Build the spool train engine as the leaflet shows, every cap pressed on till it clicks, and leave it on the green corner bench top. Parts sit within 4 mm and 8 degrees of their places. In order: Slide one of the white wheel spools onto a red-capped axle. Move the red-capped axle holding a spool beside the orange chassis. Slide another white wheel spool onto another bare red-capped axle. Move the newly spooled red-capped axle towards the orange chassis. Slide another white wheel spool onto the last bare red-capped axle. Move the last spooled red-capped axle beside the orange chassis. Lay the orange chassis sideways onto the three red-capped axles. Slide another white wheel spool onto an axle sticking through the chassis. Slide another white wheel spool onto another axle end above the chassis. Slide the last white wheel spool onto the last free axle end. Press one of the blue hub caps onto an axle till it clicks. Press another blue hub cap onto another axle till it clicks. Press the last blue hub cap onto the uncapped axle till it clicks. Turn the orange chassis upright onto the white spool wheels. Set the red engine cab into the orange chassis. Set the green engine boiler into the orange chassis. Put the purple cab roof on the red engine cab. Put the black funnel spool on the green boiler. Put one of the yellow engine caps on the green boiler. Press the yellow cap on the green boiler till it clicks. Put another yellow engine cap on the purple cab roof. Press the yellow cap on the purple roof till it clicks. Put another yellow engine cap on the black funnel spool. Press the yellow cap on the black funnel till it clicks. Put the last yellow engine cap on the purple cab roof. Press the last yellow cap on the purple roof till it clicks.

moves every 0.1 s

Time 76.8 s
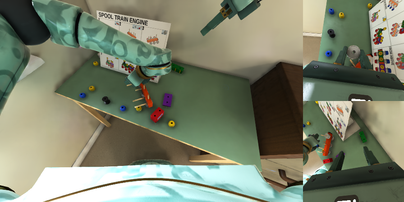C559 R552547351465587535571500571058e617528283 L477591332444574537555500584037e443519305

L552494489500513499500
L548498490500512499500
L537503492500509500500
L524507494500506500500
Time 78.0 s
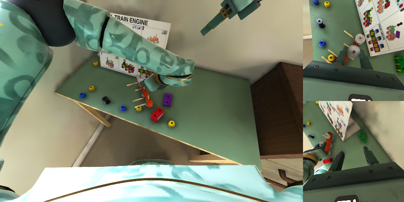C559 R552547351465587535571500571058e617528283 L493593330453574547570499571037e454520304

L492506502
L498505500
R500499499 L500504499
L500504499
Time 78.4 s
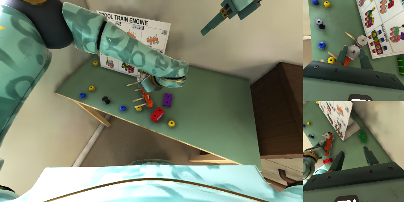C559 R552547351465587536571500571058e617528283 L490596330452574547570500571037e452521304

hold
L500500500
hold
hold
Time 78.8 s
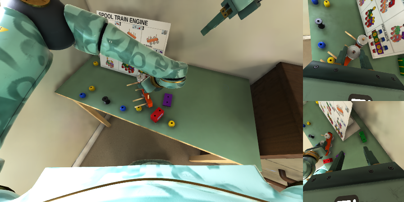C559 R552547351465587536571500571058e617528283 L490597330452574547570500571037e452522304

L500506499
L500513500
L500513500
L499509499
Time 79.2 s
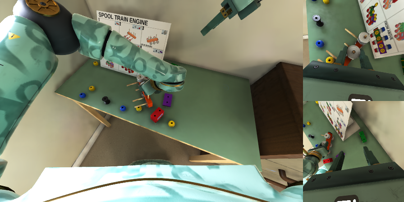C559 R552547351465587535571500571058e617528283 L490601330452574547570500571037e453525305

L500506499
L500504500500501500521
L500502500
hold
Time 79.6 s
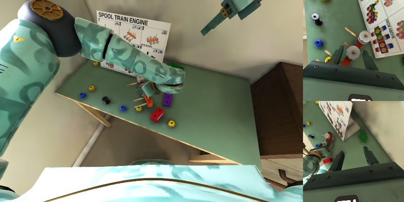C559 R552547351465587536571500571058e617528283 L490603330453574548571500571058e453526305

hold
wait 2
L500483499
L500467499
L500459499
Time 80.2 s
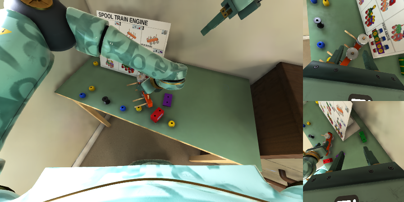C559 R552547351465587535571500571058e617528283 L490596330453574548571500571058e452521304

L499459499
L499466499
L500476499
L500488500
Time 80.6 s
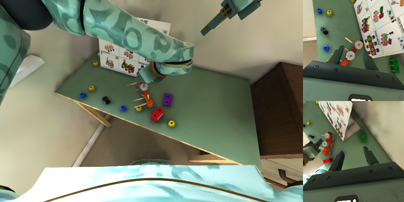C559 R552547351465587535571500571058e617528283 L490581330453574548571500571058e450511302

L500496500
hold
hold
B501502497
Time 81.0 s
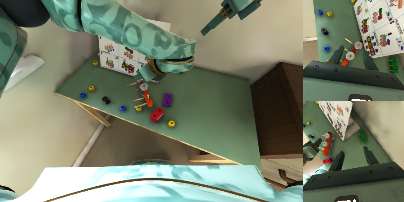C559 R552547351465587536571500571058e617528283 L490580330453574548571500571058e450510302

B504506489
B508512477
B513518466
B517523457
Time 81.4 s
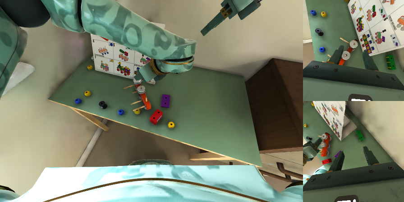C559 R552547351465587536571500571058e617528284 L490580330453574548571500571058e450510300

B519527451
B520528448
B520528447
B520527449
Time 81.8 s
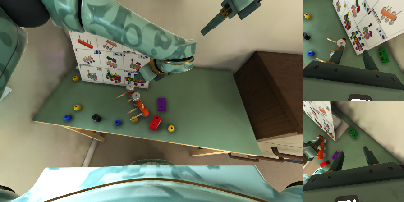C559 R552547351465587536571500571058e617528284 L490581330453574547571500571058e450510300

B518525454
B514520463
B510515473
B506509484
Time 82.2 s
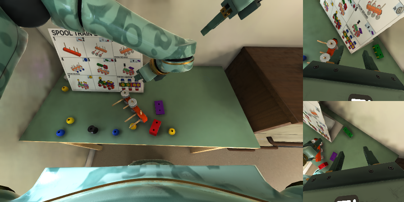C559 R552547351465587536571500571058e617528283 L490581330453574547571500571058e450510301

hold
hold
hold
hold
hold
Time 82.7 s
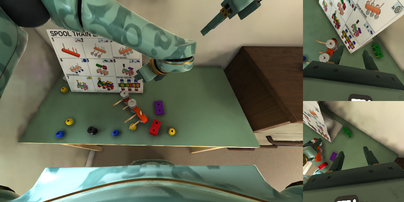C559 R552547351465587536571500571058e617528283 L490581330453574548571500571058e450510302

R500502500 L500502500
R500509500e501509503 L500508500e502504502
R500517501499500500500e502519505 L500517500499500500500e503510504
R500522502e502525506 L500522501e503514506
